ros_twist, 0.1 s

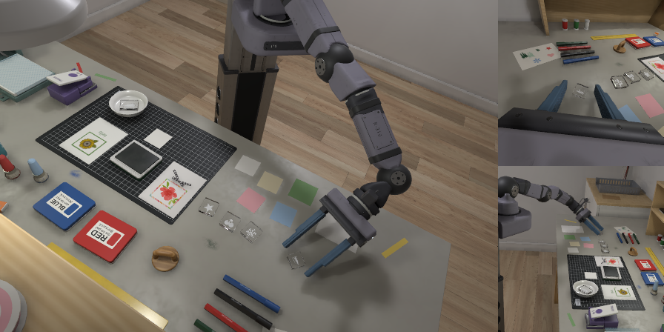R 695 -100 25, 27 -79 -56, -95 -33 1, 68. Camera 930 -377 696, -58 27 -77, 26 96 13

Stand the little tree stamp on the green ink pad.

twist: {linear: {x: 0.000, y: -0.008, z: -0.016}, angular: {x: 0.00, y: 0.00, z: 0.00}}
gripper: {position: 0.068}
